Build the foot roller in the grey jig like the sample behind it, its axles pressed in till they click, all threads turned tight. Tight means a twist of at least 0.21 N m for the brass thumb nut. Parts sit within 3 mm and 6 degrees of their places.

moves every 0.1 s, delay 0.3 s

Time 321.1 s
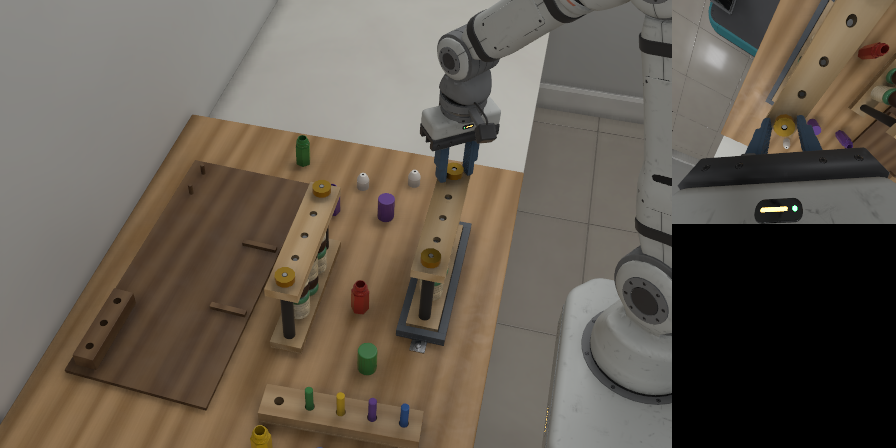C547 R545734498500600500407500464036e587612444

hold
hold
R500499500500512500500
R500499500500534500500
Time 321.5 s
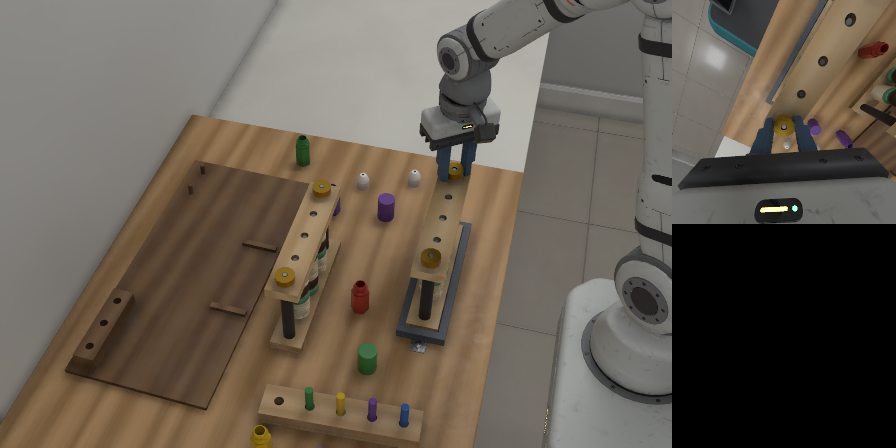C547 R545734498500600500406500465028e587612444

R500499500500550500500
R501499500500556500500
R501499500500557500500
R500499500500557499500
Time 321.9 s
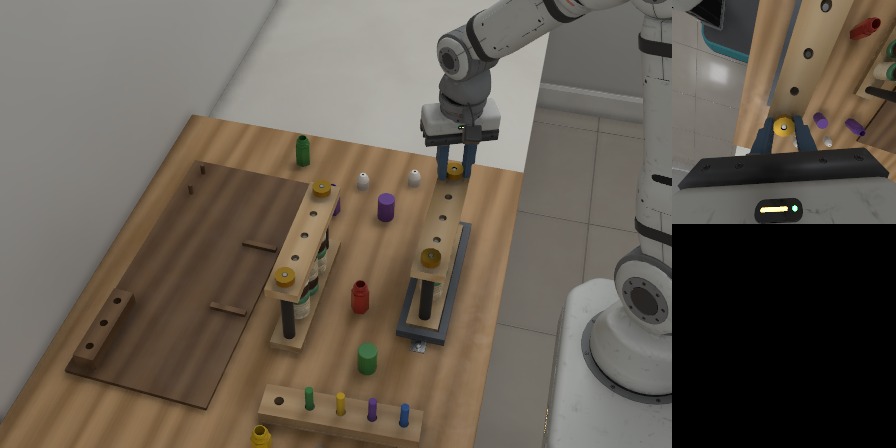C547 R545734498500600500400500495028e587612444

R500499500500557499500
R500499500500557499500
R500499500500557499500
R500499500500557499500
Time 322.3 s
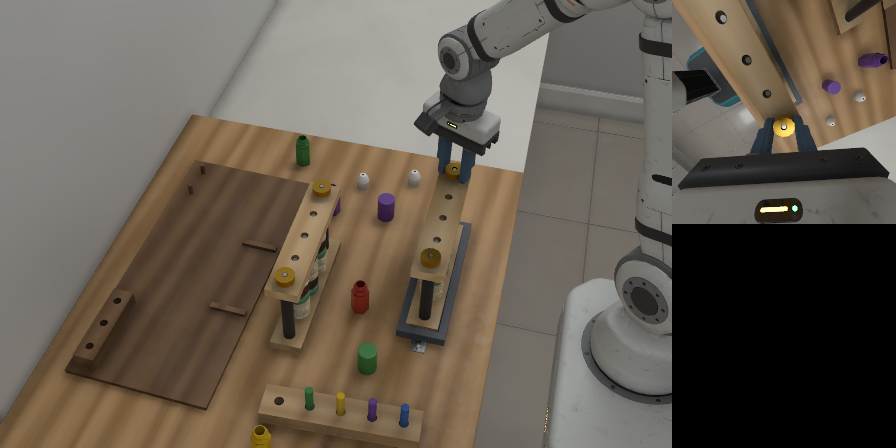C547 R545734498500600500428500570028e587612444

R500499500500557499500
R501499500500557499500
R501499500500557500500
R500499500500557500500
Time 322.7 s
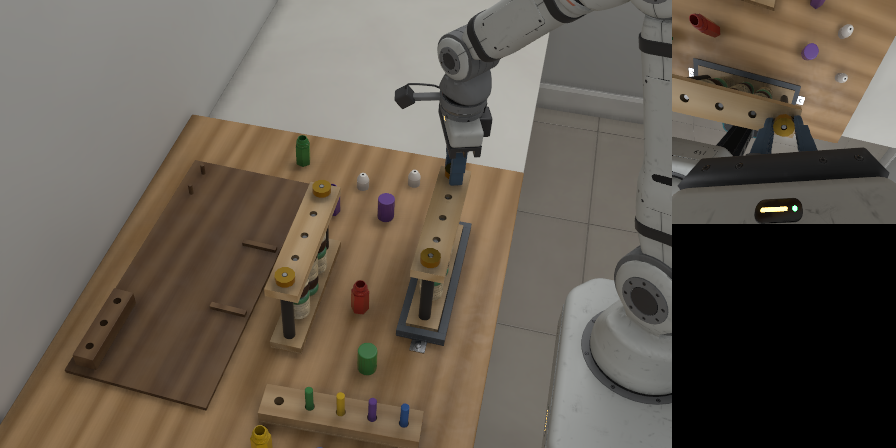C547 R545734498500600500502500600028e587612444

R500499500500557499500
R500499500500557499500
R500499500500557500500
R500499500500557500500
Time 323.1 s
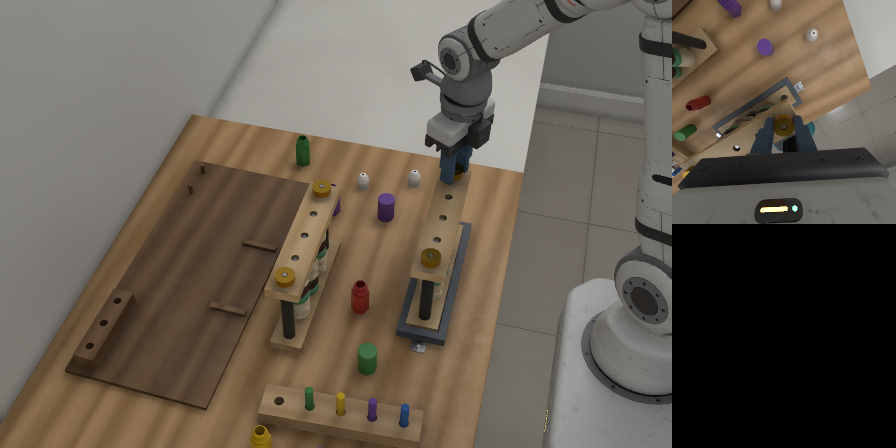C547 R545734498500600500575500566028e587612444

R500499500500557499500
R500499500500557499500
R501499500500558500500
R501499500500558500500
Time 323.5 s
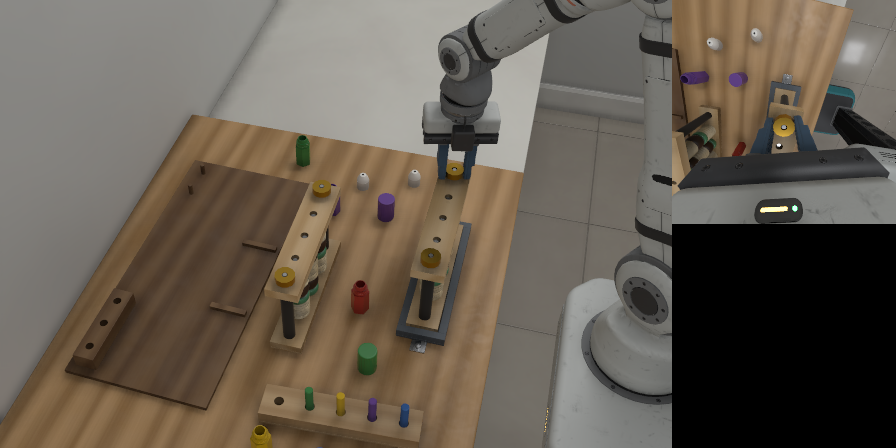C547 R545734498500600500600500490028e587612444

R500499500499557499500
R500499500499557499500
R500499500499557500500
R501499500500557500500
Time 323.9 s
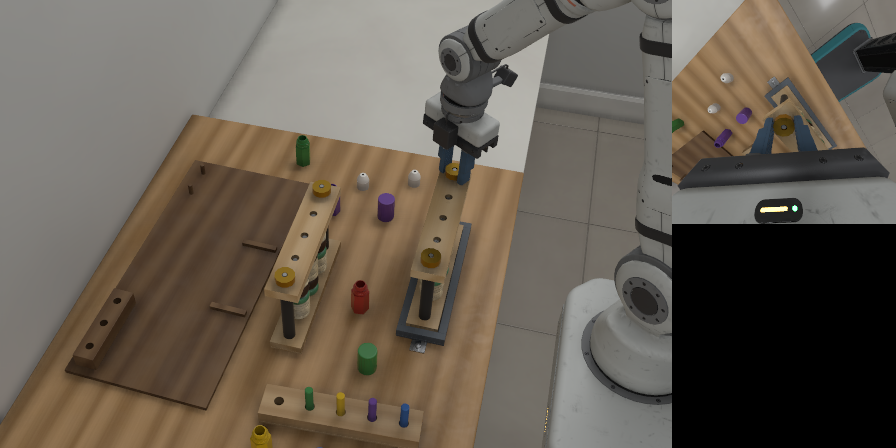C547 R545734498500600501560501420028e587612444

R500499500500557500500
R500499500499557499500
R500498500499545499500
R500498500500523500500
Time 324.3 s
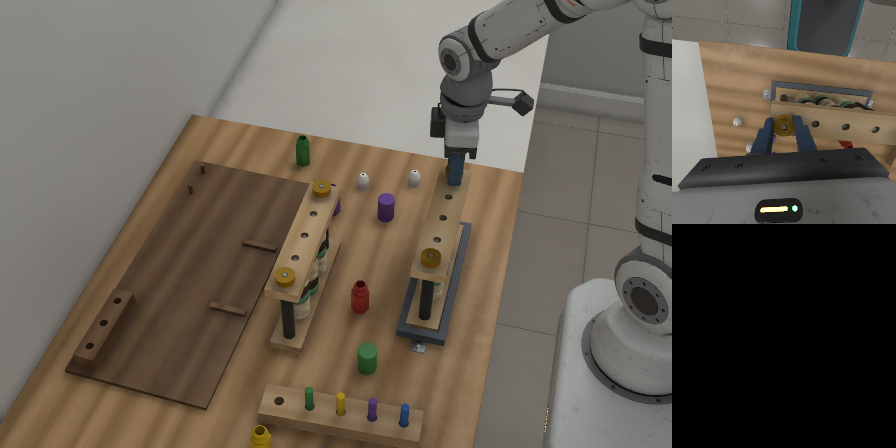C547 R545734498500600501483500402028e587612444

hold
hold
R500498500500500500500
R500498500500500500510
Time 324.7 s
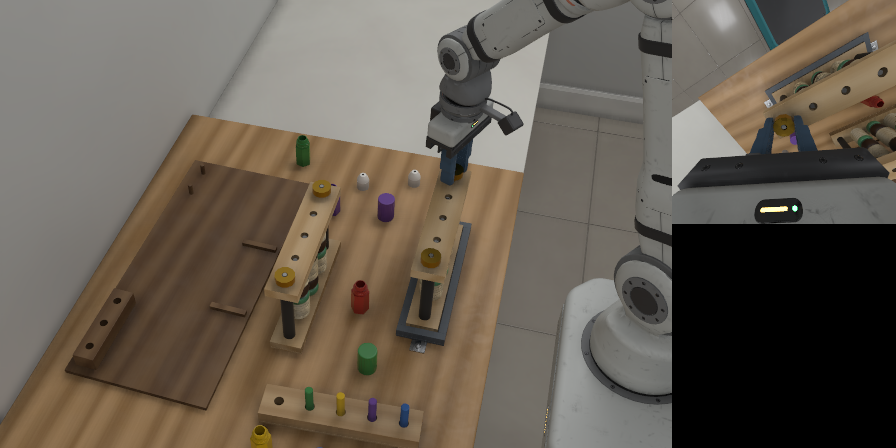C547 R545734498500600500437500423028e587612444

R500498500500500500508
hold
hold
hold
hold
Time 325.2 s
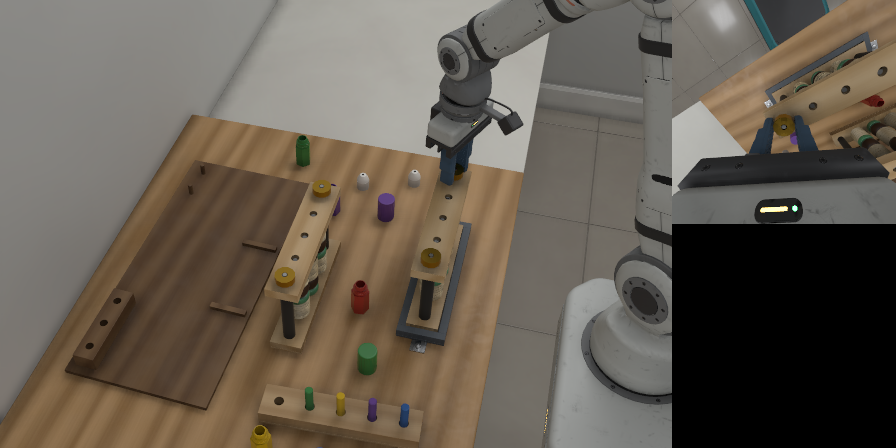C547 R545734498500600500436500423034e587612444

R500501500500488500500
R500500500500466500500
R500500500500449500500
R500500500500444501500
R500500500500443501500
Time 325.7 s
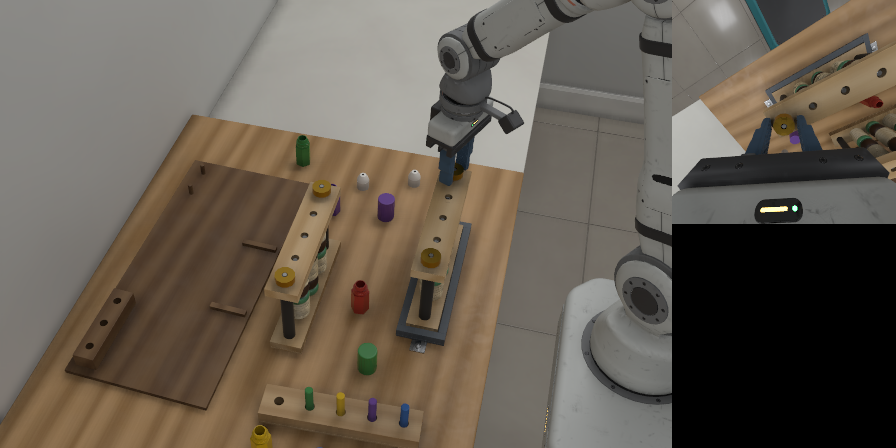C547 R545734498500600500441500419036e587612444

R500500500500443500500
R500500500500443500500
R500500500500443500500
R501499500500443500500
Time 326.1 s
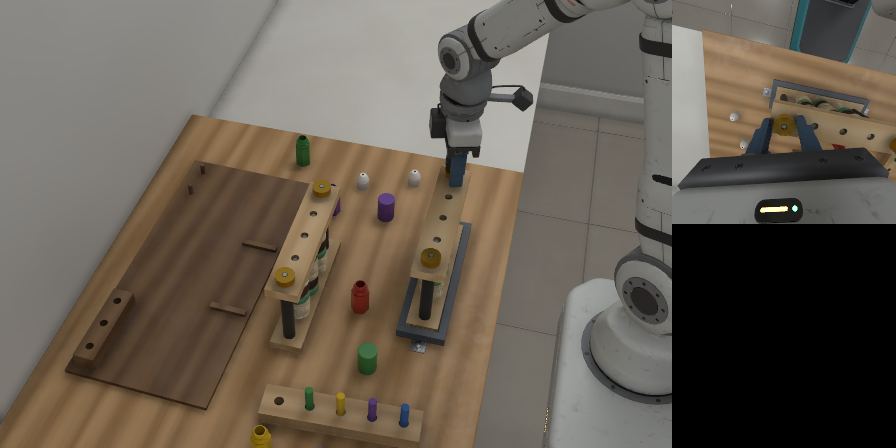C547 R545734498500600500514500401036e587612444

R501499499500443500500
R500500500499443500500
R500500500499443500500
R500500500500443501500
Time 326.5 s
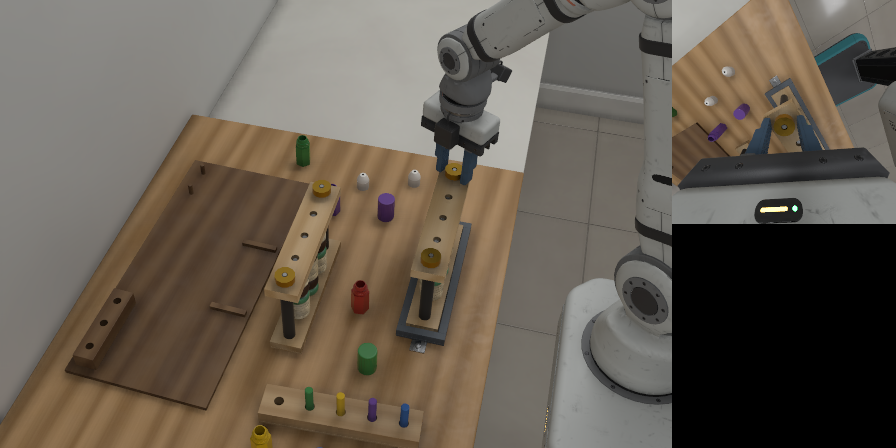C547 R545734498500600500582500443036e587612444

R500500500500443501500
R500500500500443500500
R500500500500443500500
R500500500500443500500
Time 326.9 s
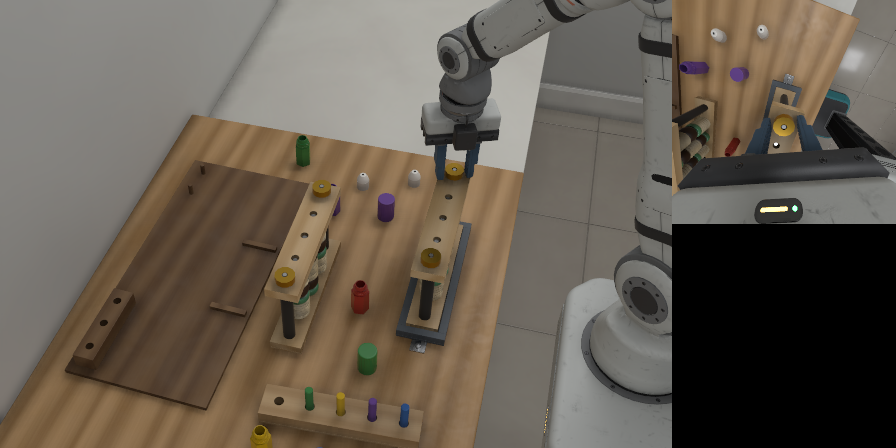C547 R545734498500600500598500521036e587612444

R500499500500443501500
R500500500500443501500
R500500500500443500500
R500500500500443500500
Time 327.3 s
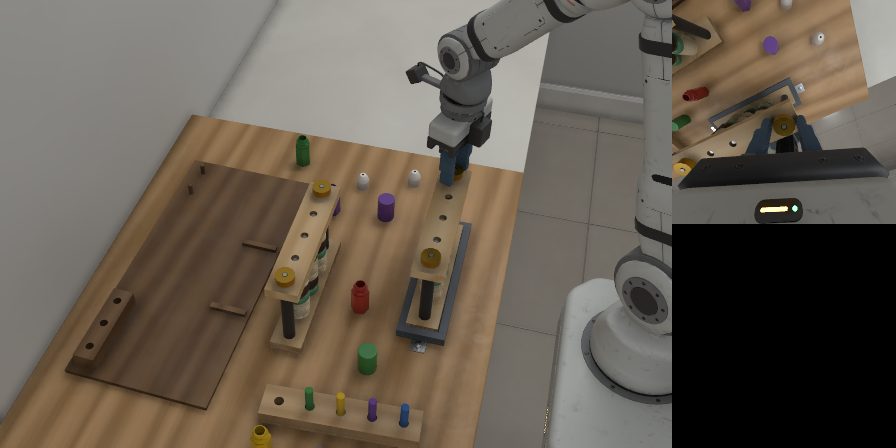C547 R545734498500600500551500586036e587612444

R500500500500443500500
R500500500500443501500
R500499500500443501500
R500499500500443500500
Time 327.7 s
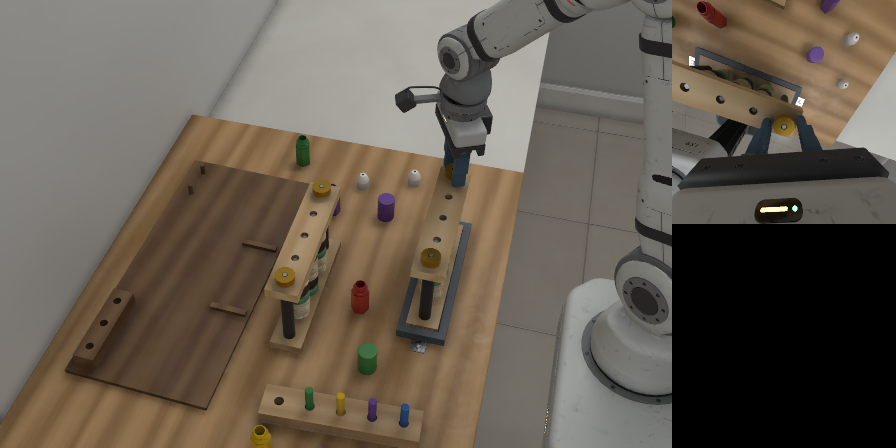C547 R545734498500600500471500596036e587612444

R500500500500443500500
R500500500500443501500
R500500500500443501500
R501500500500455500500
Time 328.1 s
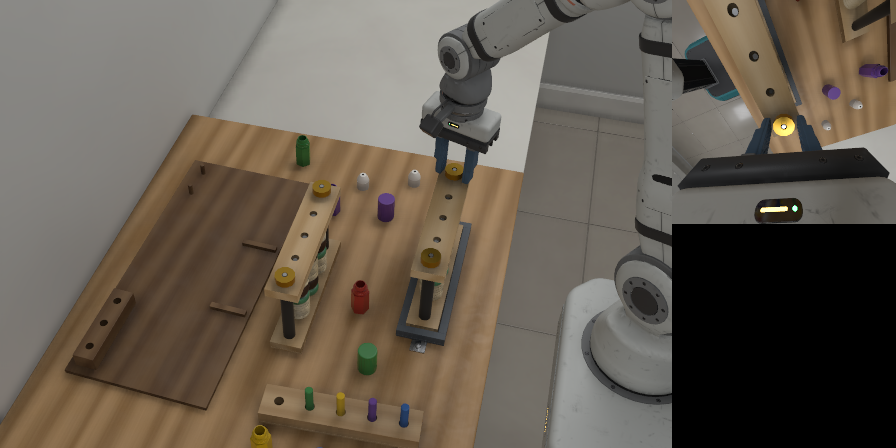C547 R545734498500600500410500544036e587612444

R500500500500477500500
hold
hold
R500500500500501500464
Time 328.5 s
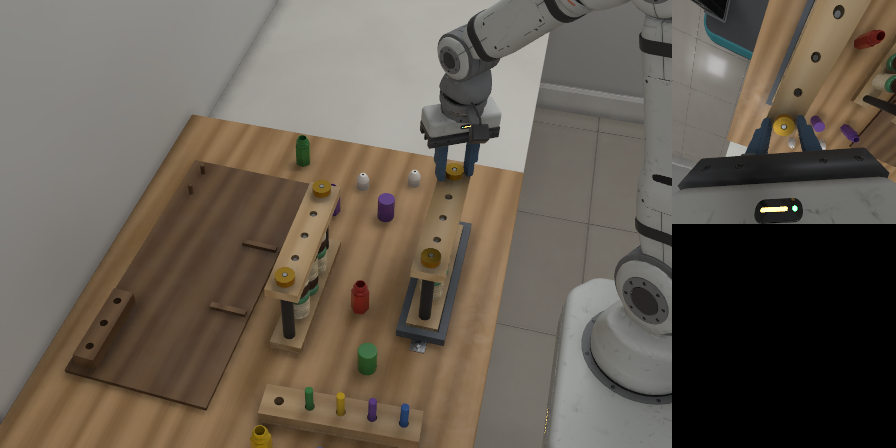C547 R545734498500600500405500470036e587612444

R500500500
R500500500500500500500
hold
hold
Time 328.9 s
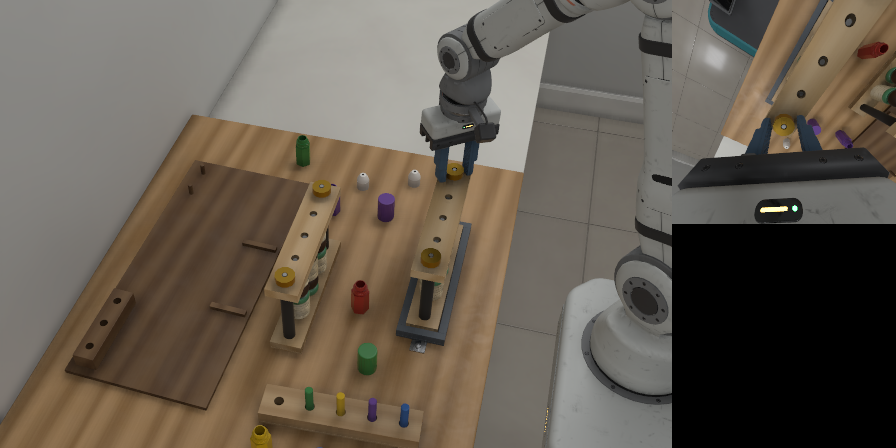C547 R545734498500600500406500465035e587612444

hold
R500499500500512500500
R500499500500534500500
R500499500500551500500
R500499500500556500500
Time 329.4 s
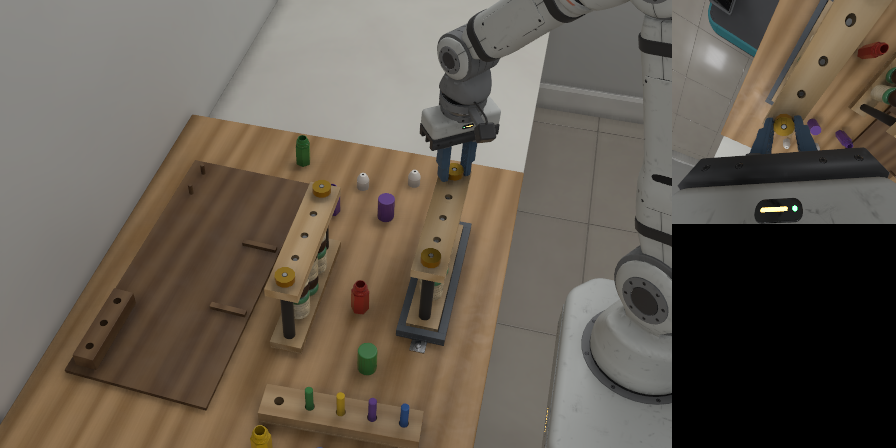C547 R545734498500600500406500465028e587612444

R500499500500557499500
R500499500500557499500
R500499500500557499500
R501499500500557499500
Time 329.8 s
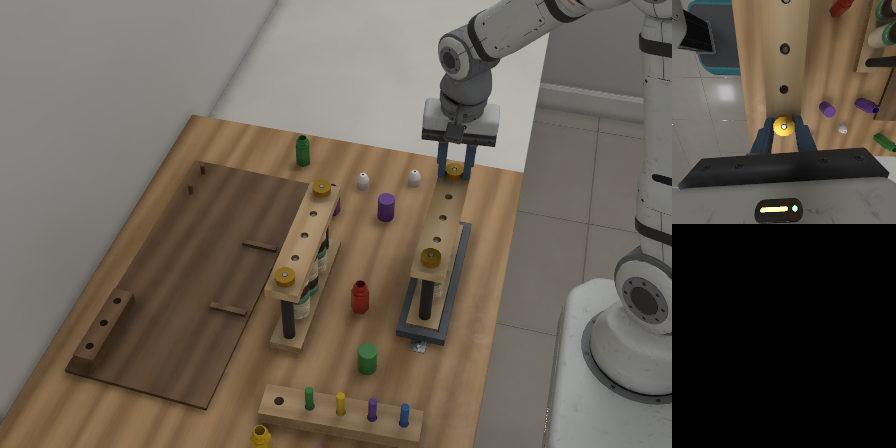C547 R545734498500600500403500526028e587612444

R501499500500557499500
R500499500500557499500
R500499500499557499500
R500499500499557499500
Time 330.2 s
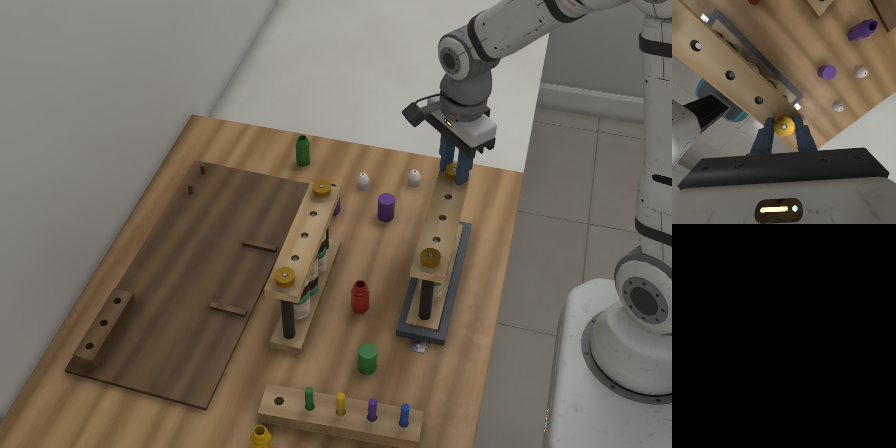C547 R545734498500600500453500588028e587612444

R500499500500557500500
R500499500500557500500
R500499500500557500500
R500499500500557500500
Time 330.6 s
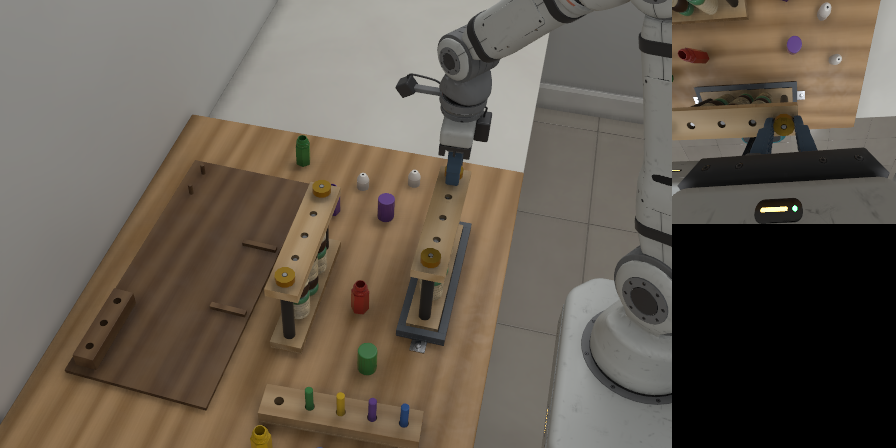C547 R545734498500600500533500595028e587612444

R500499500500557499500
R500499500500557499500
R501499500500557500500
R501499500500557500500
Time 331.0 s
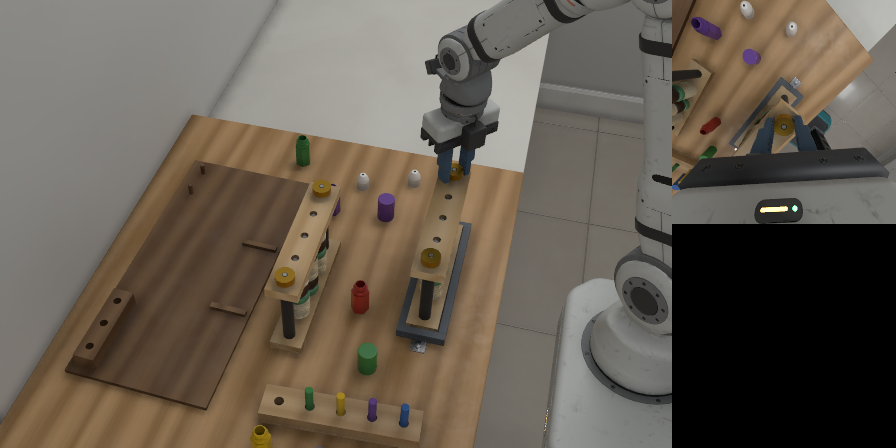C547 R545734498500600500591500540028e587612444

R501499500499557499500
R500499500499557499500
R500499500500558499500
R500499500500557499500
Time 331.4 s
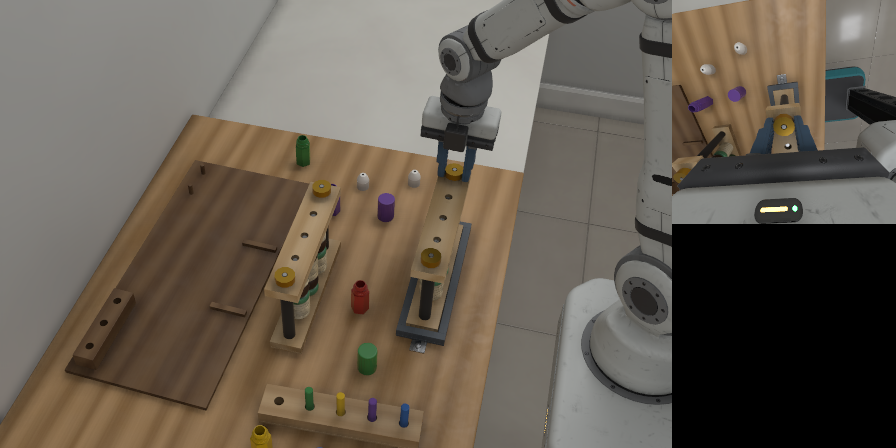C547 R545734498500600501592501461028e587612444

R500499500500557500500
R501499500500557500500
R500499500500557500500
R500498500499557499500
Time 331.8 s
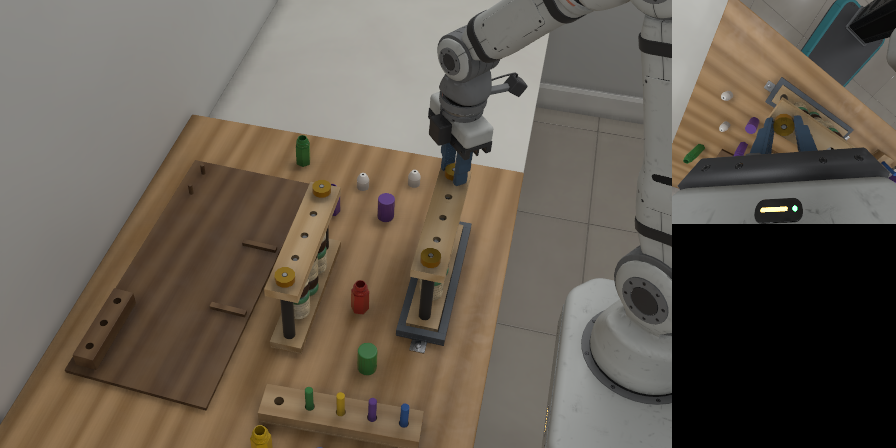C547 R545734498500600500533500406028e587612444

R500498500499545499500
R500498500500523500500
R500498500500507500500
hold
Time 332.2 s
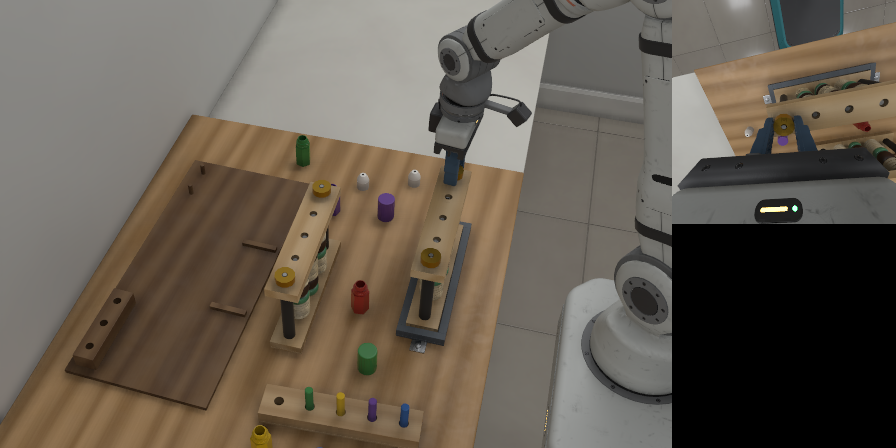C547 R545734498500600500454500411028e587612444

hold
R501498500500500500510
R501498500500500500508
hold
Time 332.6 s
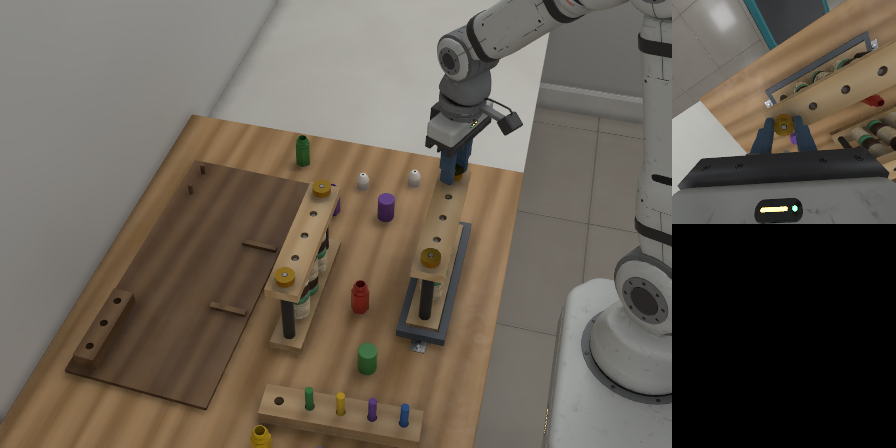C547 R545734498500600500436500423028e587612444

hold
R500500499
hold
R500500500500487500500
R500500500500466500500
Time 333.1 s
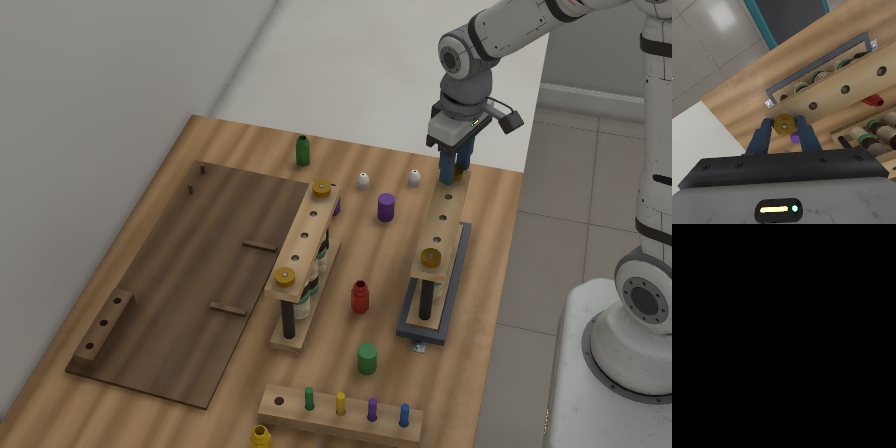C547 R545734498500600500436500423036e587611444

R500500500500450500500
R500500500500444500500
R500500500500444501500
R500500500499444501500
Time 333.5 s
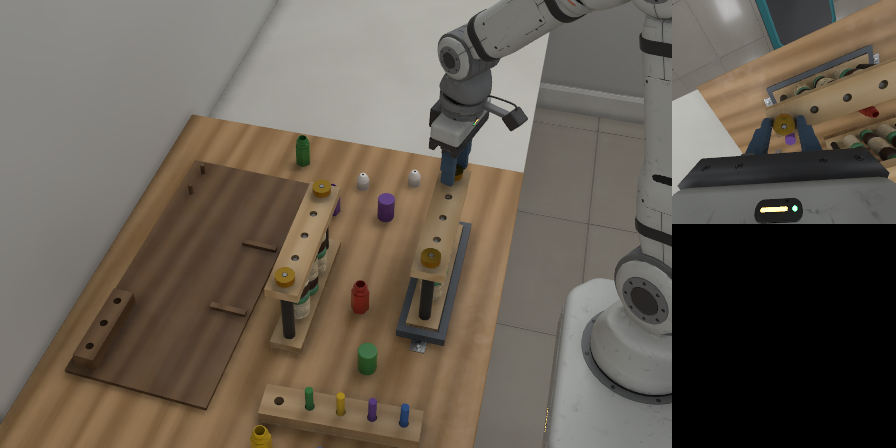C547 R545734498500600500455500411036e587612444

R500500500500444500500
R500500500500443500500
R500500499500443500500
R501500500500444500500
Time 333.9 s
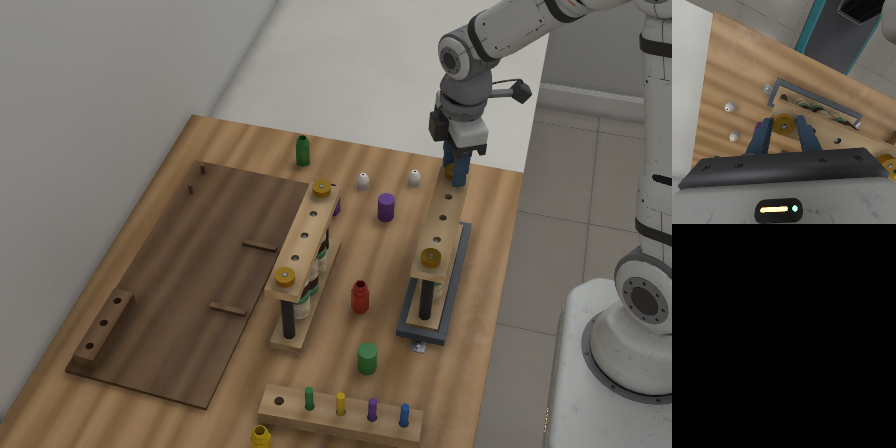C547 R545734498500600500533500405036e587612444

R500500500500444500500
R500499500500444501500
R500499500499443501500
R500500500500443500500
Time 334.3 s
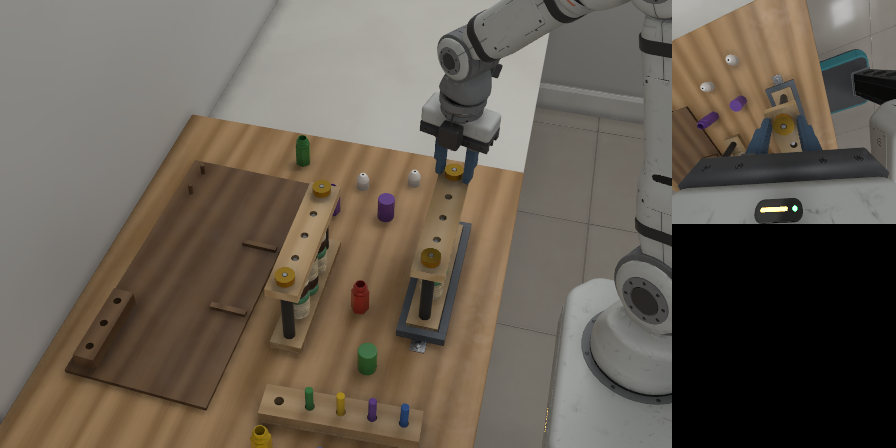C547 R545734498500600500595500468036e587612444

R500500500500444500500
R500500500500444500500
R500500500500444500500
R500500500500443500500
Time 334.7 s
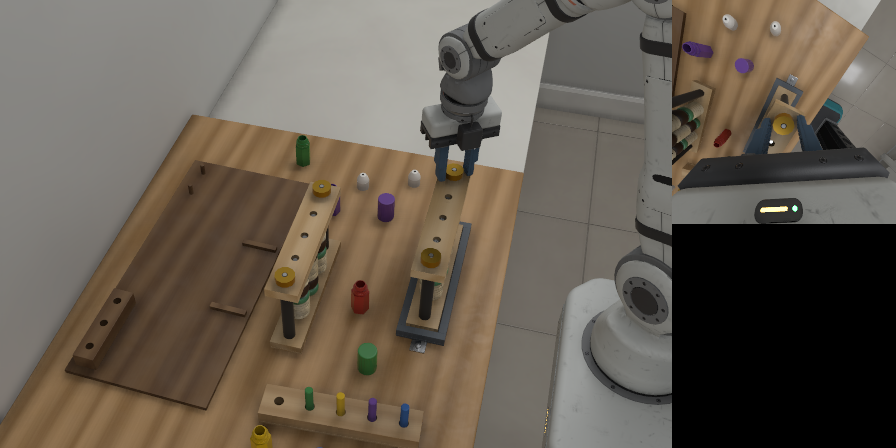C547 R545734498500600500592500539036e587612444

R500500500500456500500
R500500500500477500500
hold
R500499500
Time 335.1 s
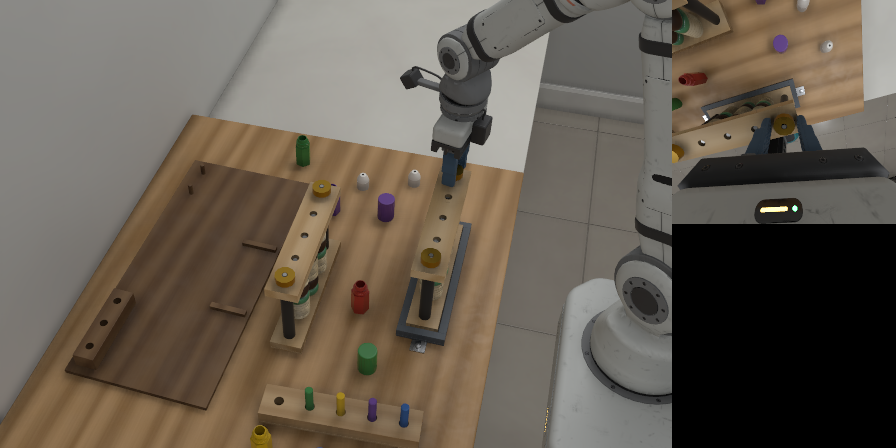C547 R545734498500600500535500593036e587612444

R500499500500501500464
hold
hold
hold
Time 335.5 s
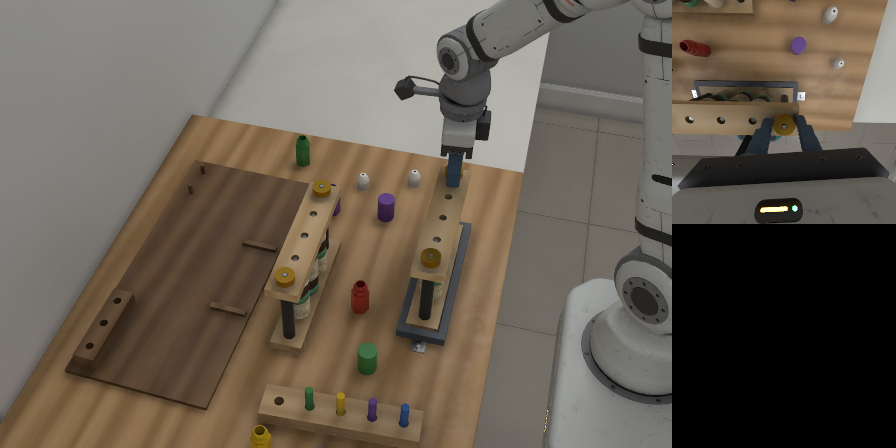C547 R545734498500600500516500599036e587612444

hold
hold
R500500500500511500500
R500500500500531500500
R500500500500547500500
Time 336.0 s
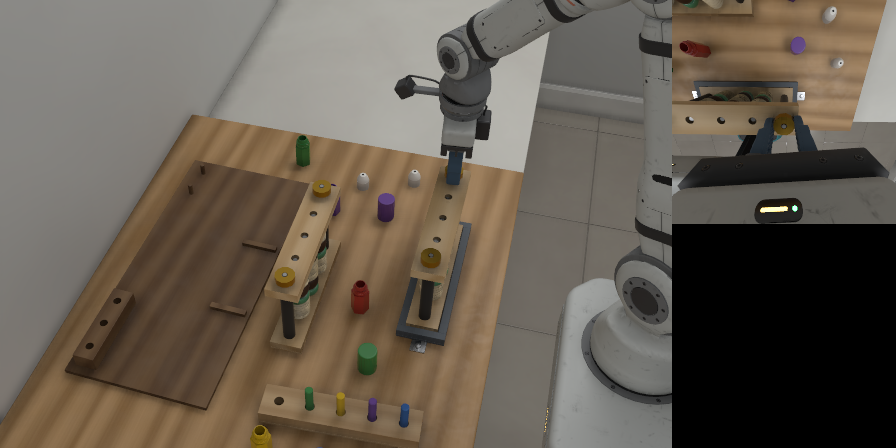C547 R545734498500600500516500599028e587612444

R500500500500552500500
R500500500500553500500
R500500500500553500500
R500500500500553499500
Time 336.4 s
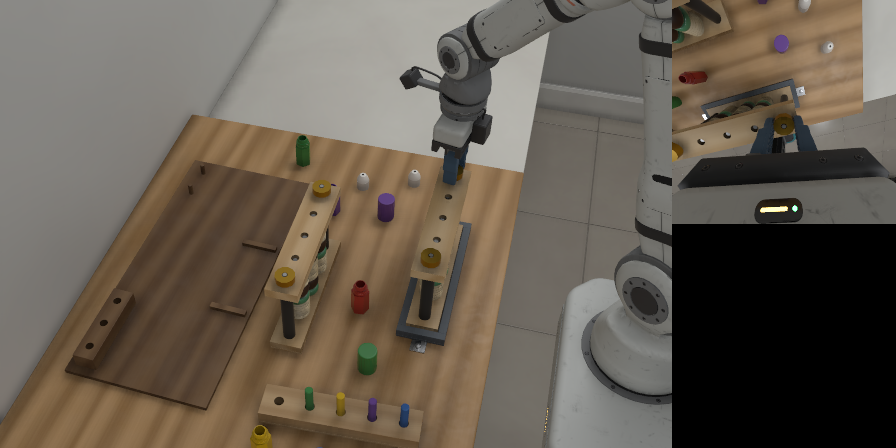C547 R545734498500600500560500580028e587612444

R500500500500553499500
R501500500500552499500
R501500500500552499500
R501500500500553499500
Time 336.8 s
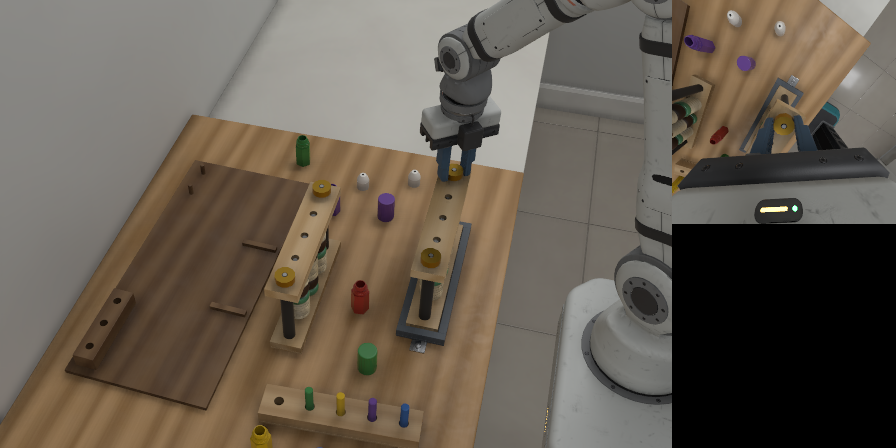C547 R545734498500600500597500526028e587612444

R501500500500553499500
R501500500500553499500
R501500500499553499500
R501500500499553499500
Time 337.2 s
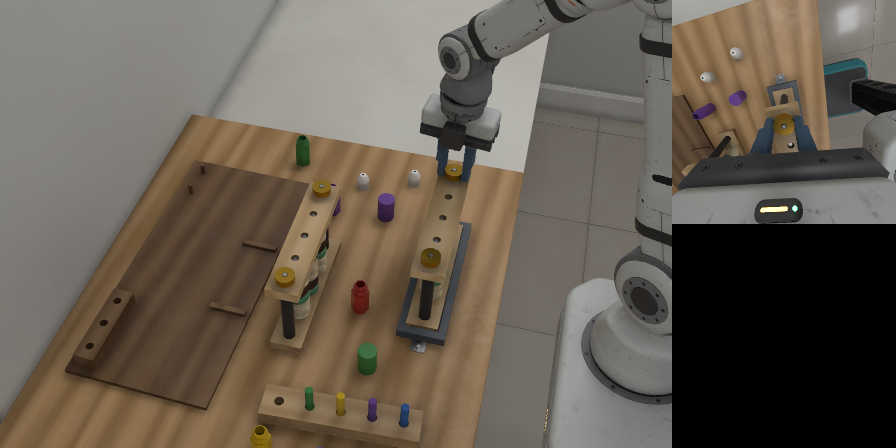C547 R545734498499600500583501444028e587611444

R501500500499553499500
R501500500499541499500
R500500500500522499500
hold
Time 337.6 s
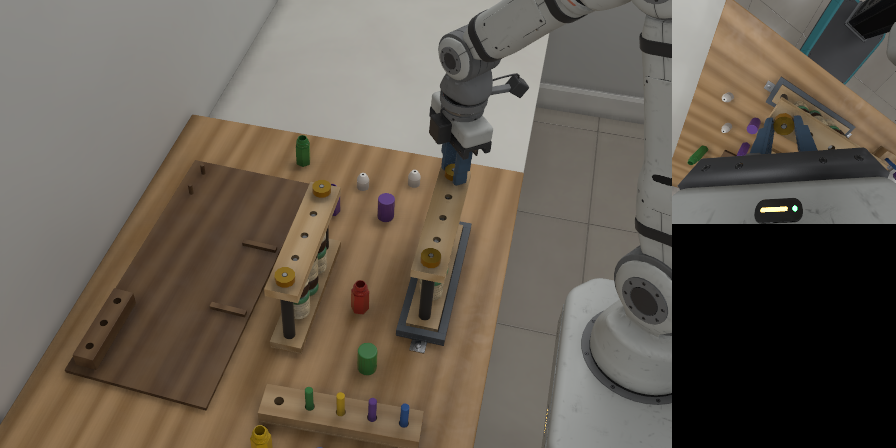C547 R545734498499600500530501405028e587611444

hold
hold
R500500500500501501510
hold
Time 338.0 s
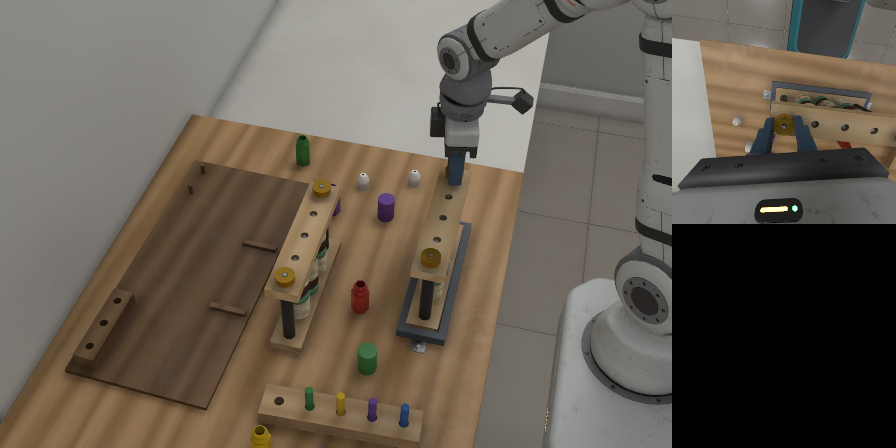C547 R545734498501600500494500400029e587612444

hold
hold
hold
hold
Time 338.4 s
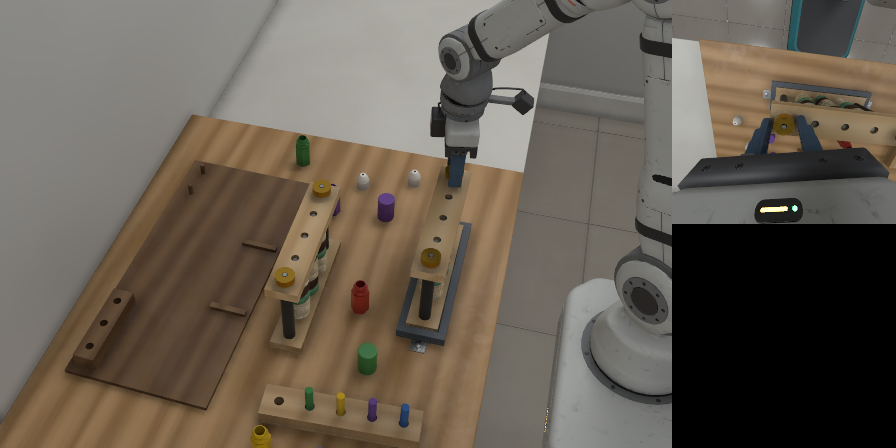C547 R545734498500600500494500400039e587612444

hold
hold
R500501500
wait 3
R500494500
R499488500
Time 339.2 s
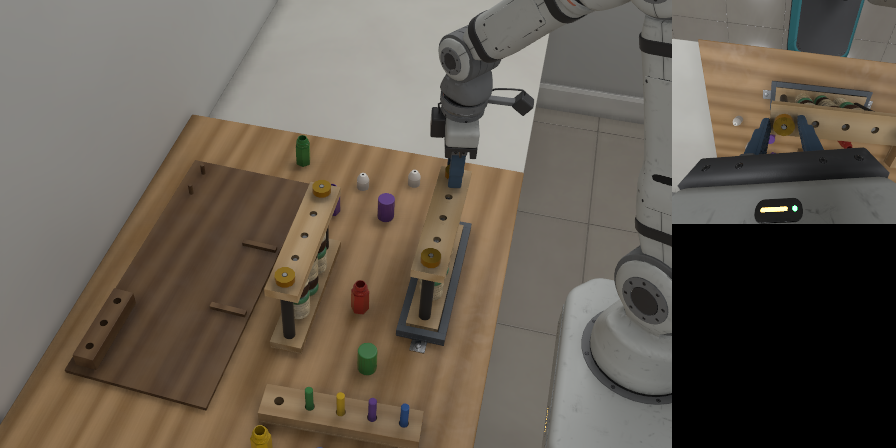C547 R545734498500600500493500400039e587612444

R498478498
R496471494500499500500
R491473487500493500500
R486480480500486500540
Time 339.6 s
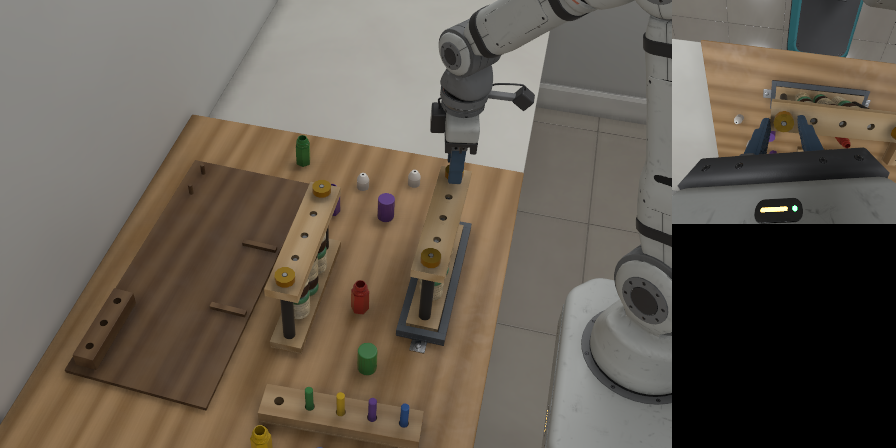C547 R545731498500600500493500400039e588611443

R481485475500482500540
R480487472499481500540
R480489472499481500537
R481490473500483500500
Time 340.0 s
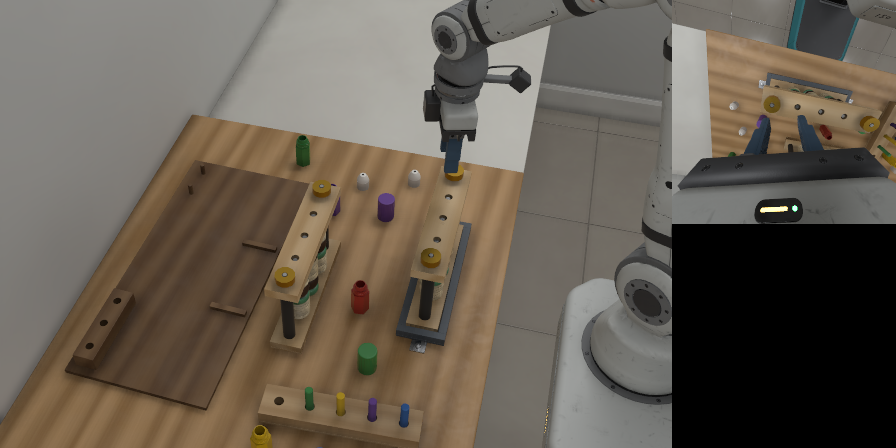C547 R540721491500600501507501400039e592609435

R485492479500487500500
R491494486499491500500
R495498494
hold
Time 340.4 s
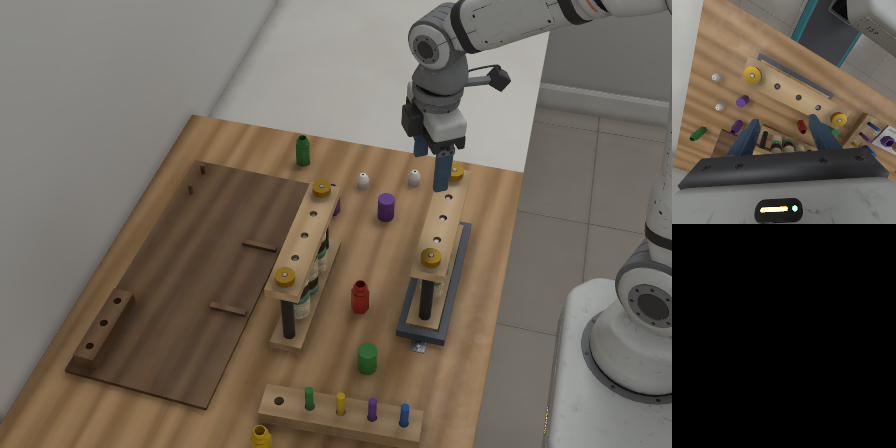C547 R532716480500600501532501405074e593608430

R500500500500500500500
hold
hold
hold
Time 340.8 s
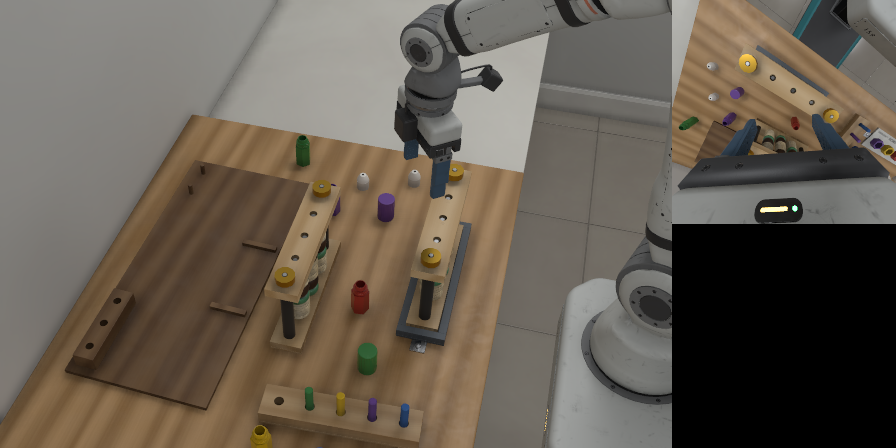C547 R530715477500600500537500407080e593608429

hold
hold
hold
hold
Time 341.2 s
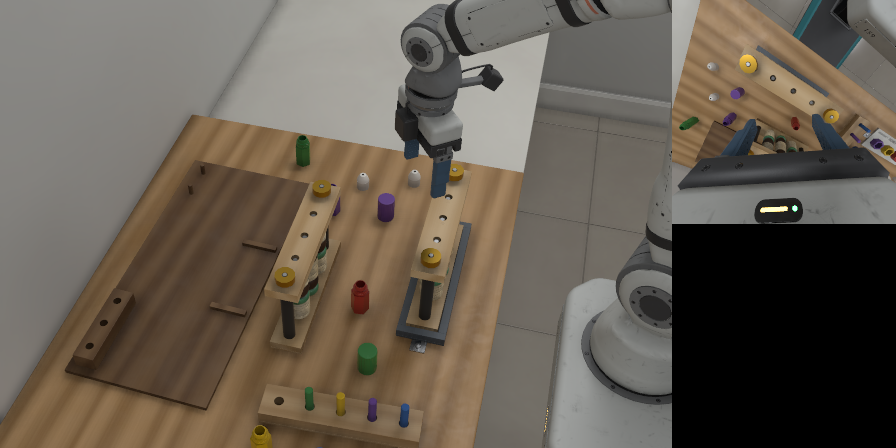C547 R530715477500600500537500407080e594608429

hold
hold
hold
hold
